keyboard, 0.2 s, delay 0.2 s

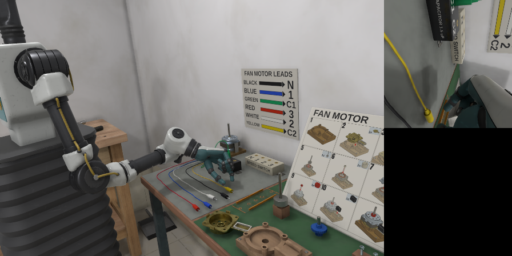R 68 439 902, 38 67 -64, 87 -1 50, 11, tips 15 28 124, 15 65 126, 6 44 74, -10 40 66, -21 39 60. Base. Camera 480, -3 26 96, 99 12 0

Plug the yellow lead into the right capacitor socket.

> d1 f4 s1 x1
